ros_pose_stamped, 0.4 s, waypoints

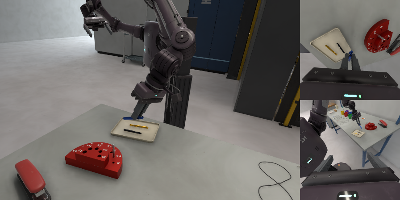R 408 -30 315, -30 79 -53, 95 29 -11, 110. L 344 568 104, 38 -17 -91, 84 48 26, 9. Camera 483 1091 418, -30 -85 -42, -95 31 5
right_pose: {position: {x: 0.4080, y: -0.0295, z: 0.3150}, orientation: {x: -0.541, y: -0.686, z: -0.251, w: 0.417}}
right_gripper: {position: 0.1100}
left_pose: {position: {x: 0.3444, y: 0.5678, z: 0.1040}, orientation: {x: 0.509, y: 0.833, z: 0.027, w: 0.213}}
left_gripper: {position: 0.0093}

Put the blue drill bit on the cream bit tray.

right_pose: {position: {x: 0.4079, y: -0.0294, z: 0.3150}, orientation: {x: -0.541, y: -0.686, z: -0.251, w: 0.417}}
left_pose: {position: {x: 0.3084, y: 0.5481, z: 0.0802}, orientation: {x: 0.363, y: 0.873, z: -0.076, w: 0.315}}
left_gripper: {position: 0.0002}
